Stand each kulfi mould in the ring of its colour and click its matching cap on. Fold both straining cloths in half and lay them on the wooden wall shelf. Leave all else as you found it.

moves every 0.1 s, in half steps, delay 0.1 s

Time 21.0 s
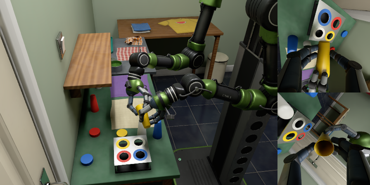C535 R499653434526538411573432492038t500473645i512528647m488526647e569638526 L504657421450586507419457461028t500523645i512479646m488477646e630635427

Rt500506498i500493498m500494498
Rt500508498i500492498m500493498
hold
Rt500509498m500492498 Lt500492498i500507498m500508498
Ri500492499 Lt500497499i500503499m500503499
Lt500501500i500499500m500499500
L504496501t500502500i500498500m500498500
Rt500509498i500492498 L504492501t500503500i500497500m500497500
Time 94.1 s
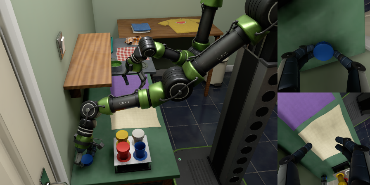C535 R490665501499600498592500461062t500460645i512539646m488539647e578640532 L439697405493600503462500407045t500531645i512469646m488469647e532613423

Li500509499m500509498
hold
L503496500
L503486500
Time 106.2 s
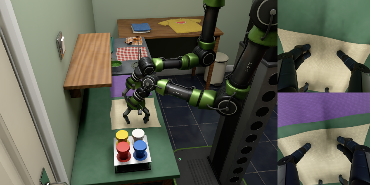C535 R490697508501600500600499501069t500457645i512542646m488542647e588640536 L493697465501600500401501485069t500544645i512458646m488458646e588640431

Rm500501500
Rt500504501i500496500m500496500 Lt500495500i500504500m500504500
Rt500505500i500495500m500495500 Li500505500m500505500
Ri500495500
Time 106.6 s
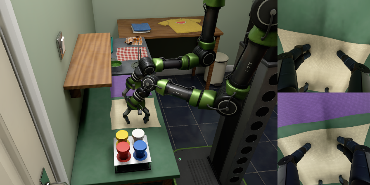C535 R490697508501600500600499501067t500458646i512541646m488542647e588640537 L493697465501600500401501485069t500543645i512458646m488458646e588640431

Rt500505500i500495500m500495500 Lt500495500i500505500
Rt500501500i500495500 Lt500495500i500505500m500505500
Ri500495500m500495500
Ri500495500m500495500 Li500503500m500503500
Rt500501500i500495500m500495500 Lt500487498i500510499m500510499
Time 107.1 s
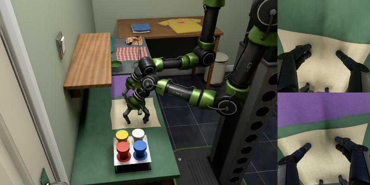C535 R490697508501600500600499501064t500457645i512537647m488539647e588640536 L493697465501600500401501485064t500541645i512460646m488460646e588640431

Rt500501500i500495500m500495500 Lt500478496i500517498m500517498
Ri500495500m500495500 Lt500477495i500519497m500519497
Rt500501500i500495500m500495500 L499504499t500482496i500519497m500519497
Ri500495500m500495500 Lt500487497i500516497m500517497
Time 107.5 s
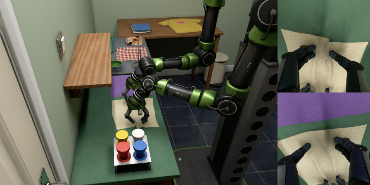C535 R490697508502600500600498501063t500456645i512535647m488537647e588640536 L493698465502600500401502485019t500515640i512479644m488478644e588640431

Ri500495500m500495500 Lt500490498i500514498m500514498
Rm500495500 Lt500491498i500511498m500511498
Rm500495500 Lt500493499i500509499m500509499
Ri500499500m500495500 Lt500493499i500508499m500508499
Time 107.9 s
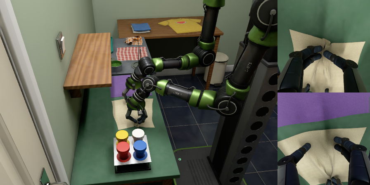C535 R490697508502600500600498501062t500456645i512534647m488535647e588640536 L493698465502600500401502485000t500506639i512490642m488489642e588640431

Rm500494500 Lt500494499i500507499m500508499
Lt500493498i500508498m500509498
Rm500498500 Lt500493497i500508497m500509497
Rt500509500i500493499m500493499 Lt500492497i500509497m500510496
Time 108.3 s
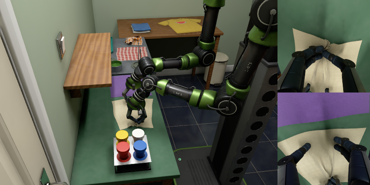C535 R490697508502600500600498501062t500456645i512534647m488535647e588640536 L493698465502600500401502485000t500503639i512492643m488492644e588640431

Rt500518498i500487497m500487497 Li500509497
Rt500525496i500482496m500481496
Rt500524495i500483496m500484496 Lt500493497i500510496m500510496
Rt500520495i500486497m500486497 Lt500493497
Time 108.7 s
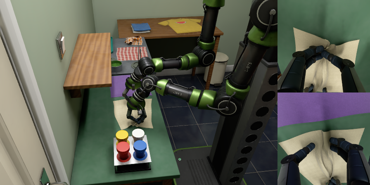C535 R489698508502600500600498501025t500477642i512518643m488518644e588640536 L493698465502600500401502485000t500502639i512492644m488492644e588640431

Rt500514497i500488498m500488498
Rt500510498i500490498m500490498 Lt500492497i500511496m500510496
Rt500507499i500491499m500491499
Rt500506499i500492499m500492499 Lt500492496m500511496
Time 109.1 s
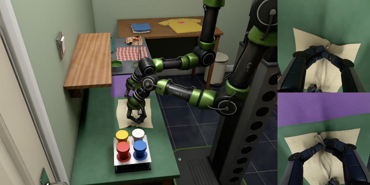C535 R490698508502600500600498501000t500490639i512506642m488507642e588640536 L493698465502600500401502485000t500502640i512493644m488493644e588640431

Rt500507498i500492498m500492498 Lt500491496i500512495
R500498500t500508498i500491498m500492498 L501502499
R500492500t500509497i500491497m500491497 L501496499m500512495
R500482500i500490497 L501486499i500512495
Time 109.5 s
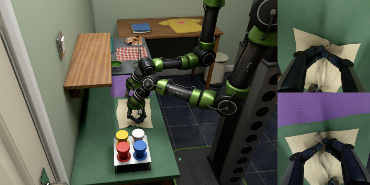C535 R490697508502600500600498501000t500490641i512505643m488505643e588640536 L493697465502600500401502485000t500502641i512493645m488493645e588640431

R500468500t500510495i500490496m500490496 L501470499t500490495
R503456500t500511496i500490496 L503458500i500511495m500511495
R503450500 L503448500
R503454500t500511495m500491496 L503454500
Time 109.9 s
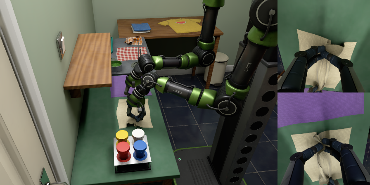C535 R490691508502600500600498501000t500490642i512504644m488504644e588640536 L493691465502600500401502485000t500500640i512496644m488496644e588640431

R501470499t500512495i500489495m500490496 L501470501
L500486500
Lt500491495
Ri500488495m500489495 Lt500509505i500496503m500496503
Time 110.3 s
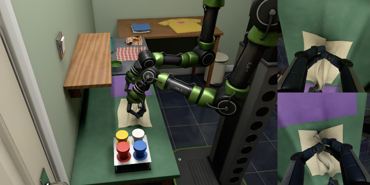C535 R490687508502600500600498501000t500490642i512504644m488504644e587640536 L493688465502600500401502485000t500500640i512496644m488496644e588640431

Lt500505506i500500503m500499503
Rt500513494 L507502498t500504504m500501502
L517506500t500499500i500503499m500503499
Rm500489495 L530512498t500489494i500511495m500511495
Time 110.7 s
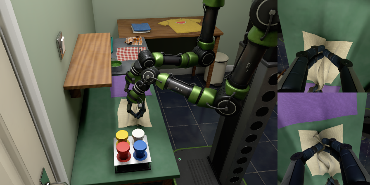C535 R490688508502600500600498501000t500490642i512504645m488503644e587640536 L494688465502600500401502485000t500505645i512496646m488495646e588640431

L535514498t500483491i500515493m500515493
L527512495t500490495i500509496m500509496
Ri500488494 Lt500498499i500502499m500502499
Lt500500501i500501500m500501500
